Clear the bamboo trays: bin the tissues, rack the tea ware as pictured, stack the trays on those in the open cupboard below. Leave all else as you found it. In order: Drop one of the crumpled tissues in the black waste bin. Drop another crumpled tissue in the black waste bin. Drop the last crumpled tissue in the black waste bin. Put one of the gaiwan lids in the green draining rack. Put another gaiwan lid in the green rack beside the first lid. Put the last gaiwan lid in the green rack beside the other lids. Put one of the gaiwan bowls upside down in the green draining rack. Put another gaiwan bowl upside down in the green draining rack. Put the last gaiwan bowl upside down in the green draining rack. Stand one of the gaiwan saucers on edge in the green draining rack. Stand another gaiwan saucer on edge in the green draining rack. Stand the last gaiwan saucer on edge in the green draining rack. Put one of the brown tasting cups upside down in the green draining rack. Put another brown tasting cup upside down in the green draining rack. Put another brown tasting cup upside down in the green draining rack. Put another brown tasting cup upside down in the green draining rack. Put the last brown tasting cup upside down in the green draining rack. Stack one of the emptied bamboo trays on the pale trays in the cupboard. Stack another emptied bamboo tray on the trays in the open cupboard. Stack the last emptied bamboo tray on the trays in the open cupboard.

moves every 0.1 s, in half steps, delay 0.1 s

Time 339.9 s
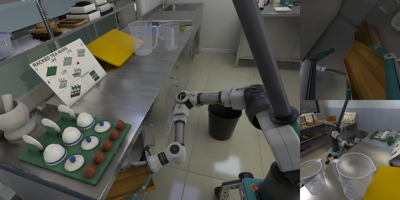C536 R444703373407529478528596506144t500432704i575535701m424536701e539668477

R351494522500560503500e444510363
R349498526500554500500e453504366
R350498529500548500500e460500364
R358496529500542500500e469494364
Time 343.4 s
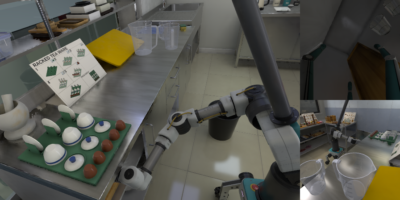C536 R398702385409527530526596492175t500404700i584549700m416548700e525669430

R637478439500484494500e508506559
R646482434500482494500e510514551
R649484434500478494500e513516545
R652484434500476494500e514516541
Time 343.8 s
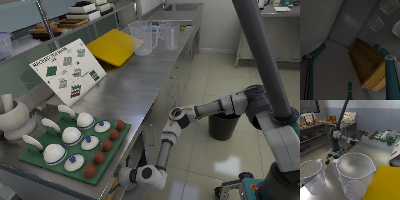C536 R418699375407530522529595493175t500404700i584549700m416548700e526669440

R651484436500472494500e514514538
R651486436500468494500e512514534
R648488436501466496500e514514532
R646488437500464497500e512512531
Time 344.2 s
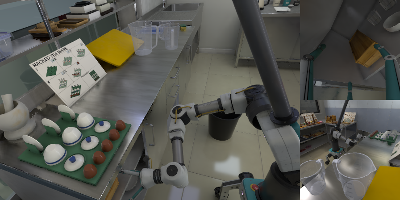C536 R443696364406533507533595498175t500404700i584549700m416548700e528671447

R635490443500464497500
R617490451500466497500
R586494463501474499500
R559494473500480500500
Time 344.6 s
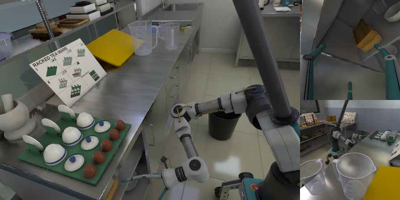C536 R466695353407534488534594505175t500404700i584549700m416548700e530673452

R533496485
hold
R506498497
hold
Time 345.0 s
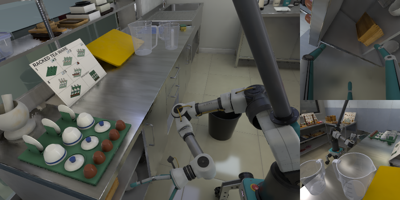C536 R474694349408534479533594507175t500404700i584549700m416548700e530674453

hold
hold
hold
R500498497
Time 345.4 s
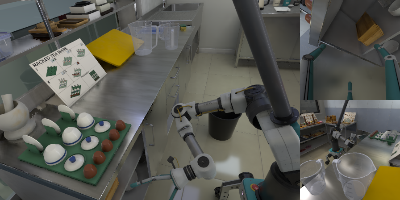C536 R474694349408534479533594507175t500404700i584549700m416548700e530674453

hold
hold
hold
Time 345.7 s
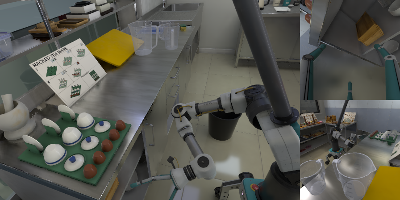C536 R474694349408534479533594507175t500404700i584549700m416548700e530674453

hold
hold
hold
hold
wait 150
done
